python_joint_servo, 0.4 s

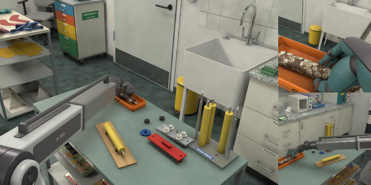R joints -49 78 308 -3 -27 40, 646 728 24, -4 48 -88, 94 32 13, 27, tips 15 24 122, 24 66 123, 6 65 123, -7 29 65, -16 31 56. Torso joints 687. Base. Camera 147 -568 818, 37 79 -49, 91 -41 2
arm.servo_j([-0.856, 1.370, 0.308, -0.052, -0.473, 0.699])
arm.gripper.move(0.027)
arm.move_thumb(0.015, 0.024, 0.122)
arm.move_index(0.024, 0.066, 0.123)
arm.move_middle(0.006, 0.065, 0.123)
arm.move_ring(-0.007, 0.029, 0.065)
arm.move_little(-0.016, 0.031, 0.056)
torso.move(0.687)
base.move(0.000, 0.000, 0.000)

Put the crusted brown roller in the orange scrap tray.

arm.servo_j([-0.855, 1.383, 0.305, -0.049, -0.486, 0.697])
arm.gripper.move(0.037)
arm.move_thumb(0.015, 0.019, 0.122)
arm.move_index(0.024, 0.074, 0.123)
arm.move_middle(0.006, 0.072, 0.123)
arm.move_ring(-0.007, 0.029, 0.068)
arm.move_little(-0.016, 0.031, 0.058)
